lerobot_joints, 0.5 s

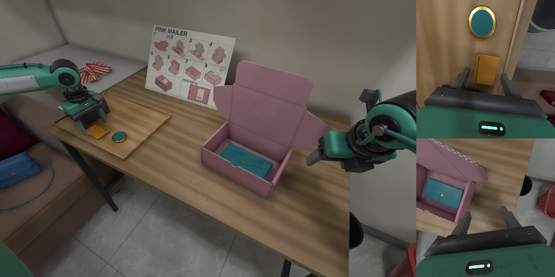R joints 118 53 -118 107 -85 60 -155, 628 -258 157, 33 17 -93, 45 -89 -1, 71. L joints 87 83 -94 111 88 -84 -63, 474 493 43, 0 -1 -100, -100 0 0, 73. Torso joints 516. Base. Camera 229 -169 523, 61 38 -70, 53 -85 0
{"right_j1.pos": 117.8, "right_j2.pos": 52.7, "right_j3.pos": -117.9, "right_j4.pos": 106.9, "right_j5.pos": -84.6, "right_j6.pos": 60.2, "right_j7.pos": -154.5, "right_grip.pos": 64, "left_j1.pos": 87.3, "left_j2.pos": 83.5, "left_j3.pos": -93.8, "left_j4.pos": 110.8, "left_j5.pos": 87.6, "left_j6.pos": -83.8, "left_j7.pos": -62.8, "left_grip.pos": 66, "t1.pos": 515.9, "forward.pos": 0.0, "left.pos": 0.0, "turn_left.pos": 0.0}

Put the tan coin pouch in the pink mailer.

{"right_j1.pos": 117.8, "right_j2.pos": 52.6, "right_j3.pos": -117.9, "right_j4.pos": 106.8, "right_j5.pos": -84.6, "right_j6.pos": 60.2, "right_j7.pos": -154.6, "right_grip.pos": 64, "left_j1.pos": 84.9, "left_j2.pos": 82.8, "left_j3.pos": -94.8, "left_j4.pos": 110.2, "left_j5.pos": 86.0, "left_j6.pos": -80.6, "left_j7.pos": -62.3, "left_grip.pos": 62, "t1.pos": 515.8, "forward.pos": 0.1, "left.pos": 0.1, "turn_left.pos": 0.0}
